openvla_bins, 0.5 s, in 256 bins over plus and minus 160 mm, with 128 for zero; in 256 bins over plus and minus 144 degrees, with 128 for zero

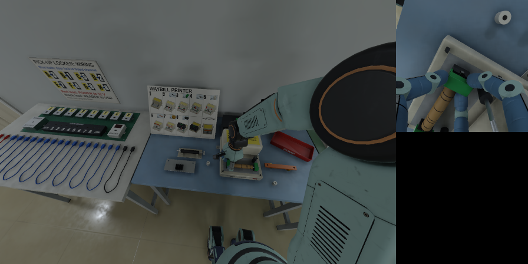R 156 150 666, 0 63 78, 10 -77 63, 24, tips 0 -28 146, 14 8 146, -14 7 145. Base. Camera 692, 0 -63 -78

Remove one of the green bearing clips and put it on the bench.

128 123 121 128 128 128 15 128 130 127 126 127 126 131 127 126 128 128 128
